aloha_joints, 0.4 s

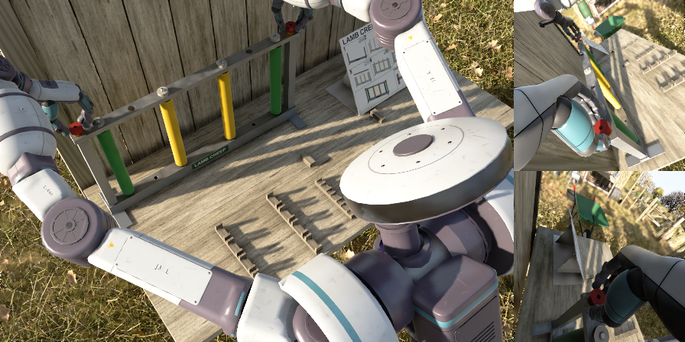R joints 137 23 -120 47 93 -115 136, 893 -363 406, 0 0 -100, -53 -85 0, 28, tips 20 29 153, 34 80 155, 9 75 155. L joints 122 36 -76 41 117 -96 -78, 898 354 410, 1 0 -100, -3 100 0, 31, tips 22 -28 154, 33 -82 154, 9 -78 154. Torso joints 425. Base. Camera -99 435 1326, 51 -33 -80, -58 -82 -4
[2.131, 0.628, -1.329, 0.709, 2.040, -1.683, -1.369, 0.26, 0.022, -0.028, 0.154, 0.033, -0.082, 0.154, 0.009, -0.078, 0.154, 2.398, 0.398, -2.089, 0.828, 1.623, -2.007, 2.373, 0.23, 0.020, 0.029, 0.153, 0.034, 0.080, 0.155, 0.009, 0.075, 0.155, 0.425, 0.000, 0.000, 0.000]

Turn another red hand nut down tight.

[2.122, 0.803, -1.372, 1.042, 1.956, -1.352, -0.828, 0.31, 0.024, -0.026, 0.152, 0.033, -0.085, 0.154, 0.009, -0.082, 0.154, 2.440, 0.469, -2.088, 1.009, 1.530, -1.896, 2.212, 0.38, 0.022, 0.022, 0.153, 0.033, 0.092, 0.154, 0.009, 0.091, 0.154, 0.426, 0.000, 0.000, 0.000]
